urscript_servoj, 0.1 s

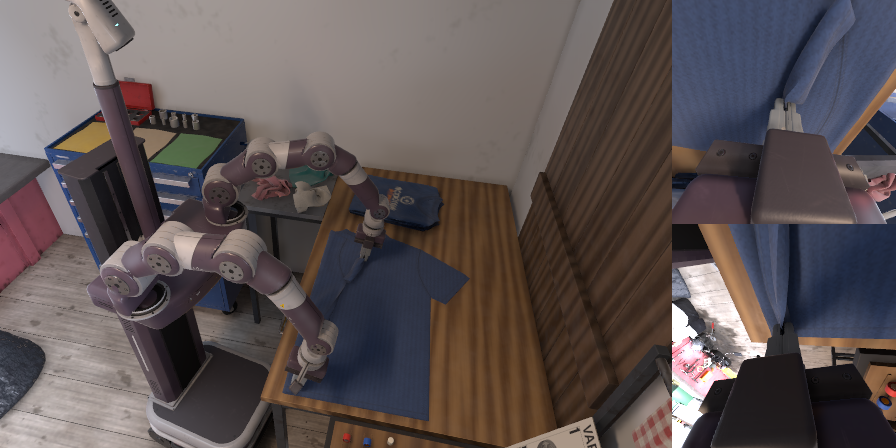R joints -7 52 18 77 -2 50 -92, 458 -143 832, -29 -6 -96, 94 18 -29, 4. L joints 24 53 16 74 -3 44 -101, 468 378 835, -13 -2 -99, -97 -18 13, 4. Torso joints 713. Base. Camera 742 -674 1865, -26 73 -64, 93 37 3
servoj([-0.1262, 0.9122, 0.3135, 1.3416, -0.0273, 0.8679, -1.6117]) # right
rq_move(244) # right
servoj([0.4160, 0.9273, 0.2832, 1.2972, -0.0547, 0.7611, -1.7575]) # left
rq_move(244) # left
set_torso([0.713])
set_base([0.000, 0.000, 0.0000])

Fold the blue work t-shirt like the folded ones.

servoj([-0.1270, 0.9186, 0.3089, 1.3324, -0.0277, 0.8764, -1.6107]) # right
rq_move(204) # right
servoj([0.4155, 0.9354, 0.2782, 1.2871, -0.0536, 0.7694, -1.7581]) # left
rq_move(203) # left
